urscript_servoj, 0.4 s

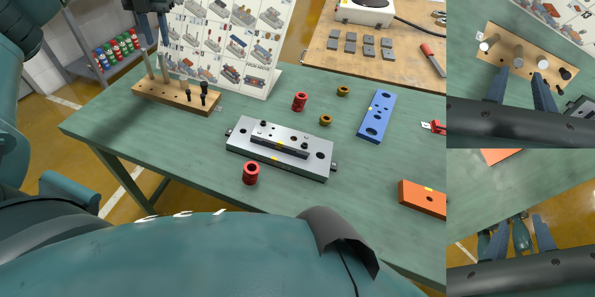R joints 101 73 -81 134 -74 102 -103, 309 -266 146, 0 0 -100, -23 -97 0, 36. L joints 95 52 -78 64 -94 106 -154, 542 421 161, 0 0 -100, 25 -97 0, 35. Torso joints 340. Base. Head 24 52. Camera 98 31 410, 56 25 -79, 41 -91 0
servoj([1.7590, 1.2662, -1.4120, 2.3367, -1.2958, 1.7716, -1.8027]) # right
rq_move(172) # right
servoj([1.6588, 0.9087, -1.3536, 1.1246, -1.6492, 1.8506, -2.6825]) # left
rq_move(174) # left
set_torso([0.340])
set_base([0.000, 0.000, 0.0000])
set_head([0.4197, 0.9091])

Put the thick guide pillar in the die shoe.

servoj([1.7591, 1.2653, -1.4121, 2.3364, -1.2956, 1.7720, -1.8022]) # right
servoj([1.6500, 0.9141, -1.3571, 1.1130, -1.6608, 1.8320, -2.6937]) # left
